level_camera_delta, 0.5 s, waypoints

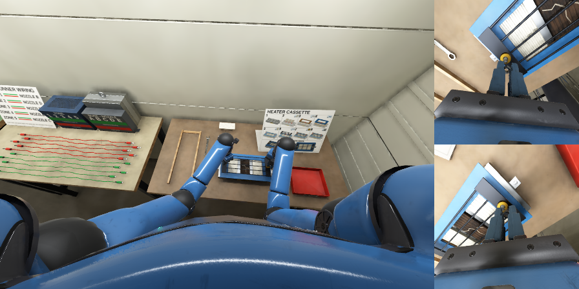R 312 780 346, 0 100 0, 77 0 -64, 12. L 41 780 370, 0 100 0, 55 0 -83, 12. Base. Camera 896, 0 85 53, 100 0 0

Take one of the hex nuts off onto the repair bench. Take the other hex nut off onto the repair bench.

R523507433500602500494 L465507439500590501494 B500500500
